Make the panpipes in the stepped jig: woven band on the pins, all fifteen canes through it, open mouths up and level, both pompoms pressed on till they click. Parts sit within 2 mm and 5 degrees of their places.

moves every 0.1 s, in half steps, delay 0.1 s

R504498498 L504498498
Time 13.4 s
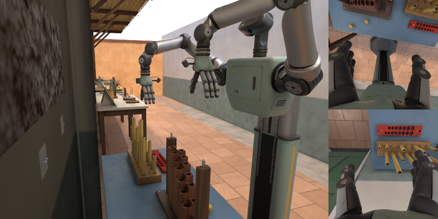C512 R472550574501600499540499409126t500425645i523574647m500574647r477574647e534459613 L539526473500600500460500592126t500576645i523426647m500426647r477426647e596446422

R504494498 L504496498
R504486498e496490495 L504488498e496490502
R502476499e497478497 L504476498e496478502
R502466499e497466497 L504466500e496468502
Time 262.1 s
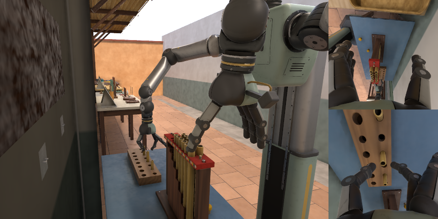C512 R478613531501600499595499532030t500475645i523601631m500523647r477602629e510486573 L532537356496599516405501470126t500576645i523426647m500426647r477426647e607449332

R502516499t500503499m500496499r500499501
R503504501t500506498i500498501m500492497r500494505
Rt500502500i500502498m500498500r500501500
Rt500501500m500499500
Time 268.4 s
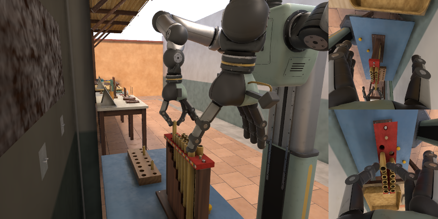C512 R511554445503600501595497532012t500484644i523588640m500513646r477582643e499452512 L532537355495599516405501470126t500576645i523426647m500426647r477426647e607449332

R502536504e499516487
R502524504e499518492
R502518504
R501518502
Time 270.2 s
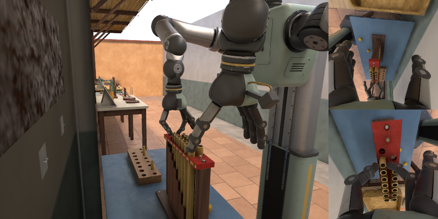C512 R511559445503600500595497532017t500481645i523588641m500516646r477582643e498454511 L532537355496599517405501470126t500576645i523426647m500426647r477426647e607449332

R491472535500514500500i500511492r500513492
R484488553501522502500i500508493r500510493
R476496570501528502500i500505495r500508494
R472500580500532500500i500504497e497502573
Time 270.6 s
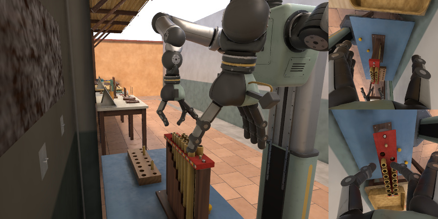C512 R509552452502600501598498522031t500475645i523599632m500524646r477597634e498450519 L532537355495599517405501470126t500576645i523426647m500426647r477426647e607449332

R472502585500536500500i500502498r500503497e501500581
R474500584498536501500i500504496e507500580
R473500586501534502500i500502498r500501499e510506581
R472502589501534502500r500504496e513512584
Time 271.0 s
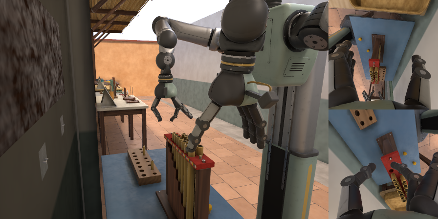C512 R502553469502600499600498496032t500474645i523601631m500524646r477600632e498450537 L532537356496599517405501470126t500576645i523426647m500426647r477426647e607449332

R470510590500532500500r500504496e518514584
R469522593500528500500e520520581
R469536593501520502500r500503498e522526574
R472548589501512502500r500502498e521530563
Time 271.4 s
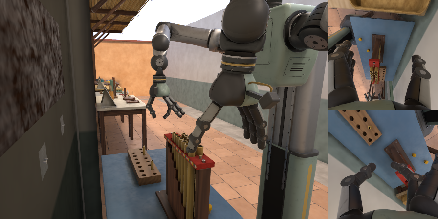C512 R495555488501600499596499472032t500474645i523602629m500524646r477600632e502453556 L532537355495599517405501469126t500576645i523426647m500426647r477426647e607449332

R474554584r500503497e521534556
R472558580e520532550
R472562580e522540549
R472560580e523548542
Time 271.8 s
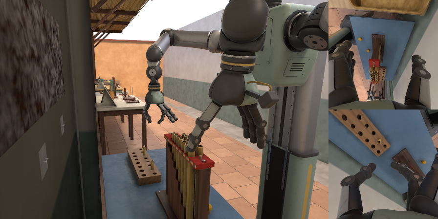C512 R488567506501600499594499467032t500474645i523602629m500524646r477602629e507460570 L532537356495599516405501470126t500576645i523426647m500426647r477426647e607449332

R474560579e523548538
R474558579e523546538
R474560579e522538530
R475564581500502500500
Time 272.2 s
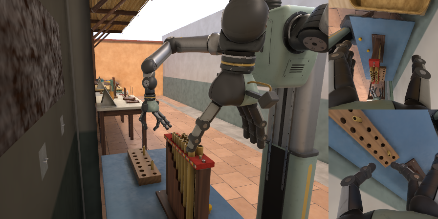C512 R481580523501600499595499468032t500474645i523602629m500524646r477603629e512470579 L532537356495599516405501470126t500576645i523426647m500426647r477426647e607449332

R474562579
R473558578
R474560579e510536509
R477560571
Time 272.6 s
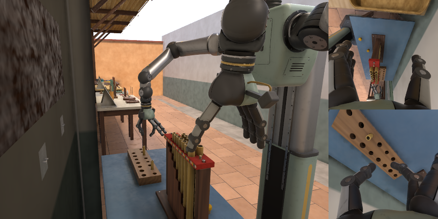C512 R474596543502600499594498467032t500474645i523602629m500524646r477603629e516478584 L532537356496599516405501469126t500576645i523426647m500426647r477426647e607449332

R482564558
R488554536
R497540517
R500522504
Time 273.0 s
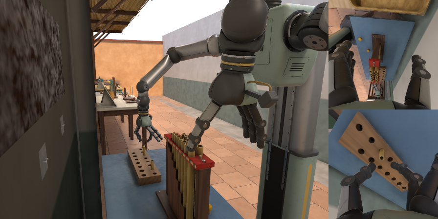C512 R470608553502600499594498467032t500474645i523602629m500524646r477603629e516483582 L532537356495599516405501469126t500576645i523426647m500426647r477426647e607449332

hold
hold
hold
hold
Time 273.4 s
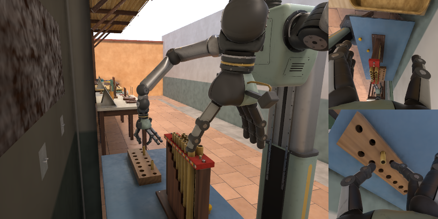C512 R470611553501600499594499467032t500474645i523602629m500524646r477603629e515485581 L532537356496599516405501470126t500576645i523426647m500426647r477426647e607449332

hold
hold
R501498497
hold
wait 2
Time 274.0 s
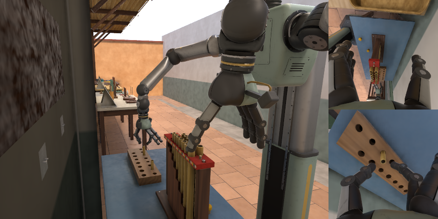C512 R470611553501600499594499467032t500474645i523602629m500524646r477603629e515485581 L532537356496599516405501470126t500576645i523426647m500426647r477426647e607449332

R505512502t500503500m500498500
R505524502t500506500m500494500
R503530501t500509500m500491500
R502526499t500508500
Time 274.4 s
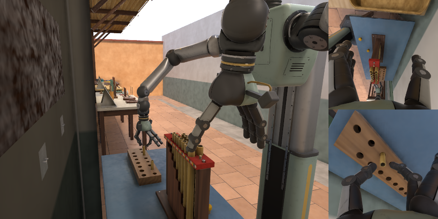C512 R470615553501600499594499467026t500477645i523602629m500521646r477603629e515487580 L532537356496599516405501470126t500576645i523426647m500426647r477426647e607449332

R502516499t500503500i500498502m500496499r500498502
Ri500501500m500500501r500500501
Rt500502500m500498500
Rt500504501m500497501
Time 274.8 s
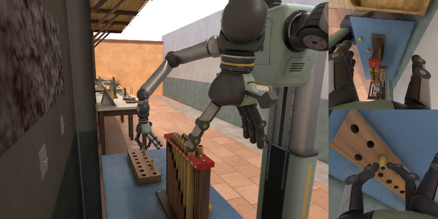C512 R470618553501600499594499467016t500482645i523603629m500516647r477603629e514489579 L532537356496599516405501470126t500576645i523426647m500426647r477426647e607449332

R503498501t500504500m500496500
R503496501t500502500m500496499
R503486501t500504498i500497502m500492496r500498502
R502472499i500494505r500495504
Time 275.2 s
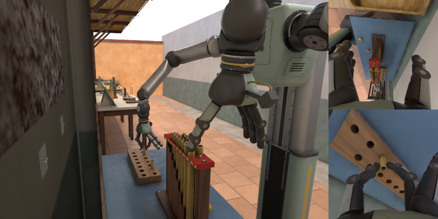C512 R470617553501600499594499467012t500484645i523602630m500514647r477601631e514489579 L532537356496599516405501469126t500576645i523426647m500426647r477426647e607449332

R502448499t500506498i500493505m500491497r500493505
R505426496i500496503m500492498r500494505
R512416482i500498501r500493505
R520416461r500493504e506462515
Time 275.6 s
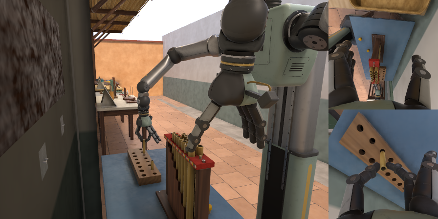C512 R471605553501600499594499467010t500485645i523591639m500513646r477595636e517483584 L532537356496599516405501470126t500576645i523426647m500426647r477426647e607449332

R529426441i500501499r500496503e500466504
R536438427r500496502
R540444421r500496502
R540442421r500498501
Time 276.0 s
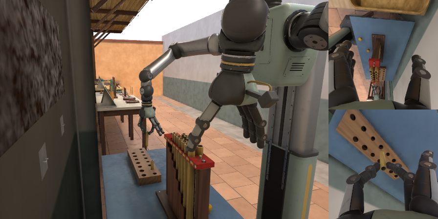C512 R477590539501600499594499467010t500485645i523587641m500513647r477588640e518476586 L532537356496599516405501469126t500576645i523426647m500426647r477426647e607449332

R539442424r500497502
R538442422r500496502
R540444421500500500500r500497501e470478467
R540442421e470474461
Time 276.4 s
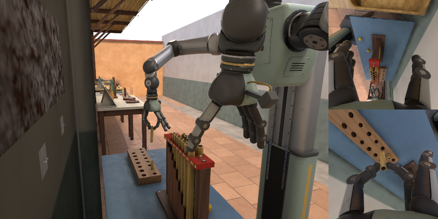C512 R486578523500600499594499467010t500485645i523587641m500513647r477583643e515473583 L532537356496599516405501470126t500576645i523426647m500426647r477426647e607449332

R540442421r500499500e467476455
R540442423e467478449
R540444423e465466441
R540444421e465448437
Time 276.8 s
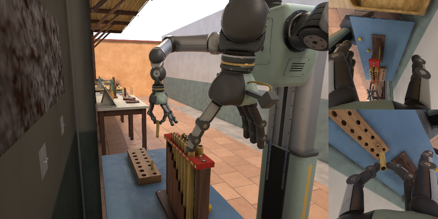C512 R494565506500600499594500467010t500485645i523587641m500513647r477582643e509468575 L532537356496599516405501470126t500576645i523426647m500426647r477426647e607449332

R540442421e469434424
R540440421e474436426
R540442423e481436423
R540444423e487440421
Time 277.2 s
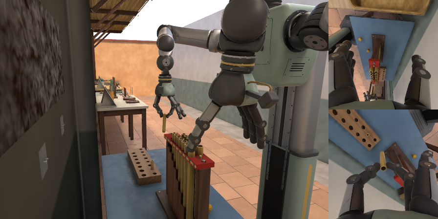C512 R504551486500600500594500466010t500485645i523587641m500513647r477582643e502451555 L532537355496599516405501470126t500576645i523426647m500426647r477426647e607449332

R538448422e488456424
R539456419e490472417
R537472411e489482406
R535490410e492492403
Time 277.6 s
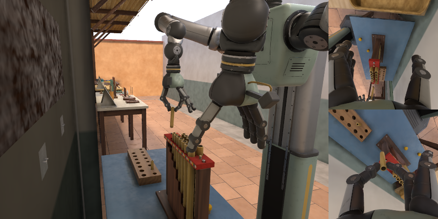C512 R511543471500600500594500466010t500485645i523587641m500513647r477582643e500444541 L532537356496599516405501470126t500576645i523426647m500426647r477426647e607449332

R532500414
R528504424
R520504445
R510500469
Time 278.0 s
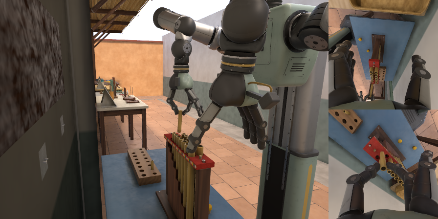C512 R517543452500600500594500466010t500485645i523587641m500513647r477582643e500444521 L532537355496599517405501469126t500576645i523426647m500426647r477426647e607449332

R506500489
hold
hold
R502498504
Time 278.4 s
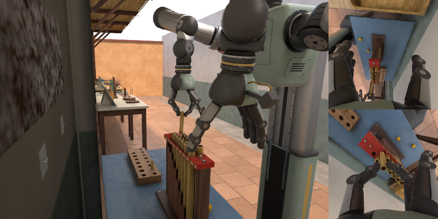C512 R518543449500600500594500466010t500485645i523587641m500513647r477582643e500444516 L532537356495599516405501470126t500576645i523426647m500426647r477426647e607449332

hold
hold
hold
R501498506
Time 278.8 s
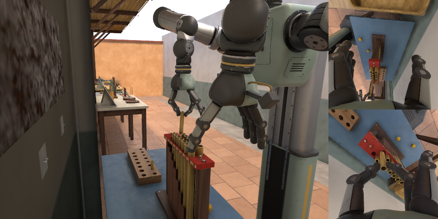C512 R518543449500600500594500466010t500485645i523587641m500513647r477582643e500444516 L532537355496599517405501470126t500576645i523426647m500426647r477426647e607449332

hold
hold
hold
hold
R499506498498498496500
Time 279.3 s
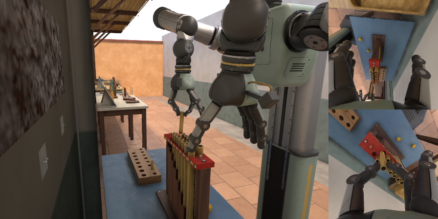C512 R518543450500600500594500466010t500485645i523587641m500513647r477582643e500444517 L532537355496599516405501470126t500576645i523426647m500426647r477426647e607449332

R498514495498498495500
R498516495498500495500
R499514494498500496500
R501508497
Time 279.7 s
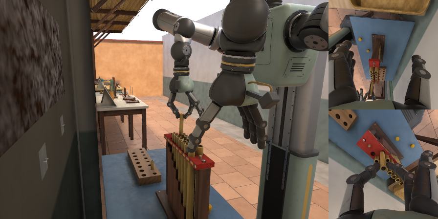C512 R518546448504600499594496467010t500485645i523587641m500513647r477582643e499447517 L532537355496599516405501469126t500576645i523426647m500426647r477426647e607449332

hold
R502498504
hold
hold
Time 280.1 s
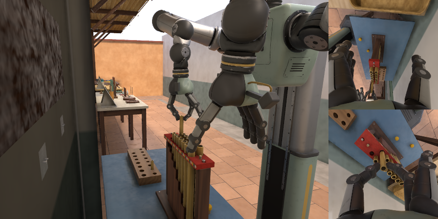C512 R518547448504600499594496467010t500485645i523587641m500513647r477582643e499448516 L532537355495599517405501470126t500576645i523426647m500426647r477426647e607449332

R502500504499500498500
R502504504
R501508502
R501510502500502500500
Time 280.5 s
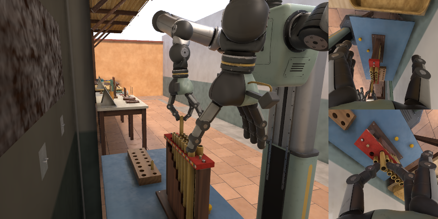C512 R518548448505600499594495467010t500485645i523587641m500513647r477582643e499449517 L532537355495599516405501470126t500576645i523426647m500426647r477426647e607449332

R503514503
R503518503
R502526504
R502532504e498516490
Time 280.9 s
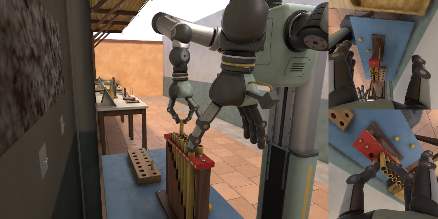C512 R518551448505600499594495467010t500485645i523587641m500513647r477582643e498452516 L532537355495599516405501470126t500576645i523426647m500426647r477426647e607449332

R502536504
R502536504
R503528501
R503520501
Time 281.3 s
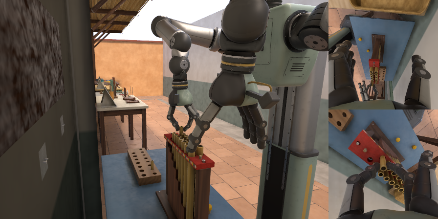C512 R518558448505600499594495466010t500485645i523587641m500513647r477582643e498455514 L532537355495599516405501470126t500576645i523426647m500426647r477426647e607449332

R502518504
R502518504
R502512504
hold
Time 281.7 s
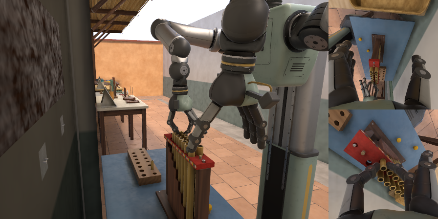C512 R518563448505600499594495467010t500485645i523587641m500513647r477582643e497458513 L532537355495599516405501470126t500576645i523426647m500426647r477426647e607449332

hold
R501498502t500503499i500504498m500493498
R501496502t500501499i500501499m500498499
Rt500499500i500499500m500501500
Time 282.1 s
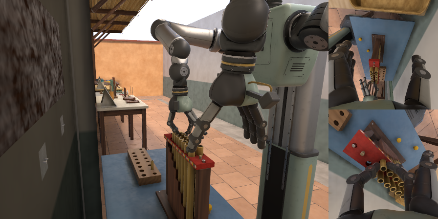C512 R518563448505600499594495467010t500485645i523588641m500513647r477582643e497458513 L532537355495599517405501470126t500576645i523426647m500426647r477426647e607449332

R502494504i500498501
R502482504t500499500i500497502m500501500
R502470504t500499500i500498501
R501456506500498500500t500497500i500499501m500503500r500501499
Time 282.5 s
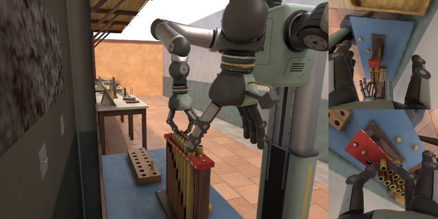C512 R518561448505600498594495467013t500484645i523586642m500515647r477582643e497457514 L532537355496599517405501470126t500576645i523426647m500426647r477426647e607449332

R498450514500494500500t500493500i500506497m500506500r500508496
R489466529500488500500t500491500i500513491m500509500r500514492
R479486546501480502500i500508494r500515491e502478539
R469496564501472502500i500511491r500512491
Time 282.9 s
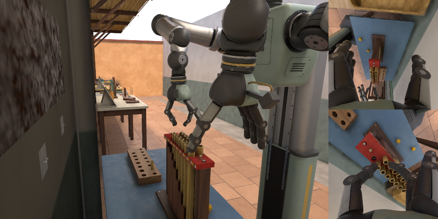C512 R516553452505600499596495473026t500477645i523592638m500521647r477592638e498452519 L532537355495599517405501470126t500576645i523426647m500426647r477426647e607449332

R463498575499466503500r500507494
R460500583499464503500r500504497
R461500585499464503500i500507494
R460500583499464503500e513490573
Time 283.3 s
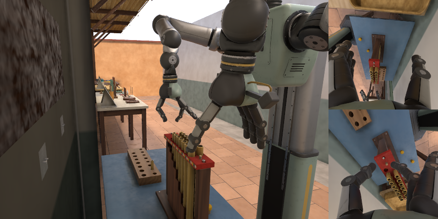C512 R507553468504600499600496498032t500474645i523597634m500524647r477599632e498449533 L532537356496599517405501470126t500576645i523426647m500426647r477426647e607449332

R460502583500462504500i500504496
R459518581502466504500i500503497
R462538578501472502500i500503497r500501499
R467562569501480502500
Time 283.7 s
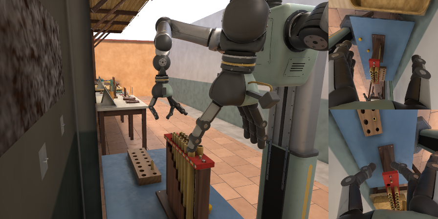C512 R498556485502600500597498524032t500474645i523599632m500524647r477602630e501448550 L532537355495599517405501469126t500576645i523426647m500426647r477426647e607449332

R472580556501488502500
R479594546501494502500e496574526
R483596540i500504496e499588527
R485598540e502578519 Le494500501
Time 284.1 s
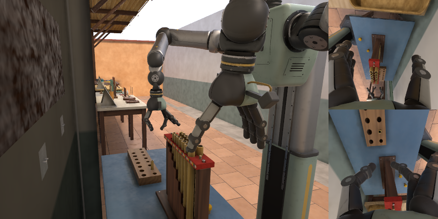C512 R492574497502600500595498533032t500474645i523600632m500524647r477603629e501460558 L532537355496599516405501469126t500576645i523426647m500426647r477426647e607449332

R482598539e501566508 Le494502501
R483598536e506572508
R485596535
R488592532
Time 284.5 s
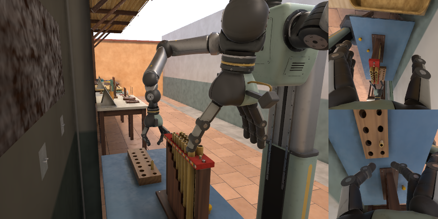C512 R488596504502600500595498532032t500474645i523600631m500524647r477603629e502476561 L532537356495599516405501470126t500576645i523426647m500426647r477426647e607449332

R489584525
R495560513
R499536503
R502516499
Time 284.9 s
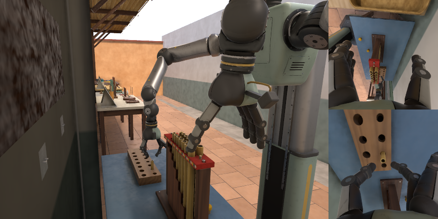C512 R485612508501600500595499533032t500474645i523600631m500524647r477603629e503487560 L532537356496599516405501469126t500576645i523426647m500426647r477426647e607449332

R503504501
hold
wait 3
R502498499
hold
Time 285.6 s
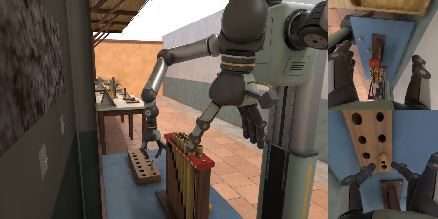C512 R485613508501600500595499532032t500474645i523600631m500524647r477603629e503488559 L532537356496599516405501470126t500576645i523426647m500426647r477426647e607449332

hold
hold
R503512501t500504500i500503498m500495500
R503524501t500507500m500492500
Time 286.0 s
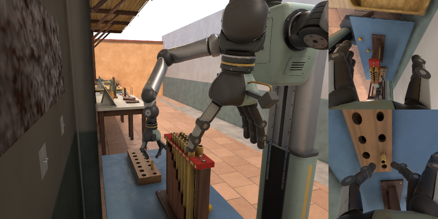C512 R485614508501600500595499532032t500474645i523600631m500524647r477603629e503488559 L532537356496599516405501470126t500576645i523426647m500426647r477426647e607449332

R503530501t500510500m500489500
R501528502t500510500m500494500e505532498
R503516501t500505500m500494499
R502504504500502500500t500501500m500497499
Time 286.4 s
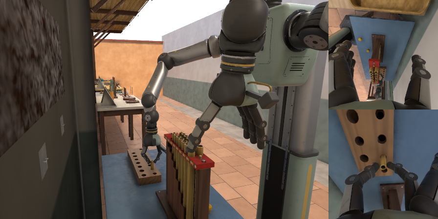C512 R485620508501600500595499532013t500484645i523602629m500515647r477603629e503493557 L532537355496599516405501469126t500576645i523426647m500426647r477426647e607449332

R501498502t500503498i500498502m500492497r500498502
Rt500504498i500494505m500492497r500494505
Rt500503499m500495499
R501496502i500494505r500494505
